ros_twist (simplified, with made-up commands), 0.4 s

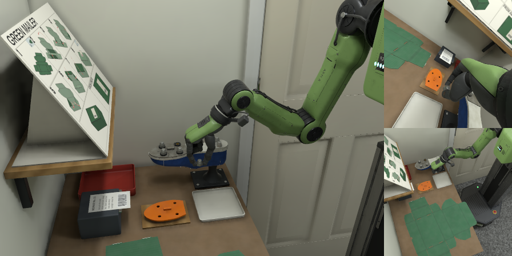R 501 -212 952, 0 0 -100, 98 -21 0, 5, tips 15 32 124, 16 59 125, 6 45 62, -10 43 56. Base. Camera 775 568 1494, -27 -84 -46, -95 31 0

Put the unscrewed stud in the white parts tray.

twist: {linear: {x: -0.047, y: 0.103, z: -0.189}, angular: {x: 0.00, y: 0.00, z: 0.40}}
gripper: {position: 0.000}
thumb: {thumb_x: 0.000, thumb_y: 0.000, thumb_z: 0.000}
index: {index_x: 0.000, index_y: 0.000, index_z: 0.000}
middle: {middle_x: 0.000, middle_y: 0.000, middle_z: 0.000}
ring: {ring_x: 0.000, ring_y: 0.000, ring_z: 0.000}
cmd_vel: {linear: {x: 0.000, y: 0.000}, angular: {z: 0.000}}
